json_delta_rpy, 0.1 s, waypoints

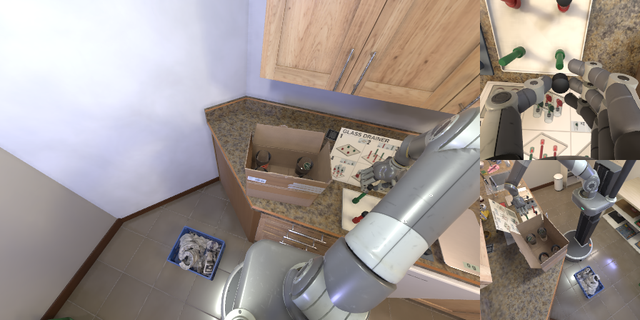R 585 -303 1081, 0 -1 -100, 4 100 -1, 24, tips 0 -24 176, 30 20 177, 0 23 178, -30 19 177. Base. Camera 11 179 1849, 57 17 -81, 29 -96 0

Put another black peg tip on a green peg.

{"arm": {"position": {"x": -5.9, "y": -1.4, "z": -12.1}, "rotation": {"roll": 0.3, "pitch": -0.3, "yaw": -0.1}, "grip": 0.06, "thumb": {"thumb_x": 0.0, "thumb_y": 3.5, "thumb_z": -0.9}, "index": {"index_x": 0.0, "index_y": -0.1, "index_z": 0.1}, "middle": {"middle_x": 0.0, "middle_y": -5.8, "middle_z": -1.8}, "ring": {"ring_x": 0.0, "ring_y": 0.7, "ring_z": 0.1}}, "base": {"forward": 0.0, "left": 0.1, "turn_left": -0.1}}
